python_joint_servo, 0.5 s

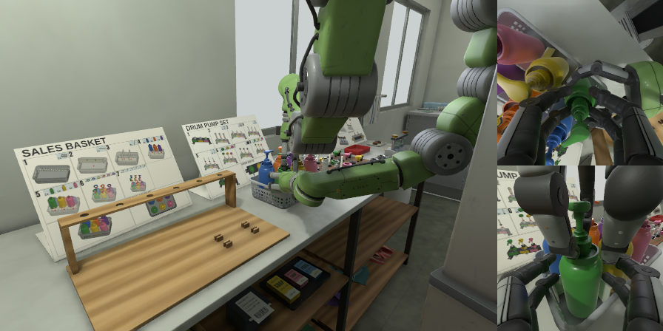R joints -54 -14 30 60 76 84 -13, 502 -11 937, 92 -31 -24, -33 -95 0, 68, tips 18 -42 146, 18 42 146, -18 42 147, -18 -42 147. L joints -28 13 27 72 120 148 112, 494 -26 988, -1 0 -100, -80 60 1, 22, tips 18 19 147, 18 -19 146, -18 -20 147, -18 21 147. Torso joints 839. Base. Camera -221 522 1276, 84 -45 -31, -48 -88 0
right.servo_j([-0.948, -0.240, 0.516, 1.042, 1.323, 1.463, -0.232])
right.gripper.move(0.068)
right.move_thumb(0.018, -0.042, 0.146)
right.move_index(0.018, 0.042, 0.146)
right.move_middle(-0.018, 0.042, 0.147)
right.move_ring(-0.018, -0.042, 0.147)
left.servo_j([-0.497, 0.231, 0.479, 1.248, 2.093, 2.579, 1.953])
left.gripper.move(0.022)
left.move_thumb(0.018, 0.019, 0.147)
left.move_index(0.018, -0.019, 0.146)
left.move_middle(-0.018, -0.020, 0.147)
left.move_ring(-0.018, 0.021, 0.147)
torso.move(0.839)
base.move(0.000, 0.000, 0.000)

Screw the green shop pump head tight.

right.servo_j([-0.945, -0.238, 0.514, 1.039, 1.325, 1.458, -0.229])
left.servo_j([-0.495, 0.228, 0.476, 1.256, 2.100, 2.573, 1.960])
left.move_middle(-0.018, -0.014, 0.145)
left.move_ring(-0.018, 0.015, 0.145)
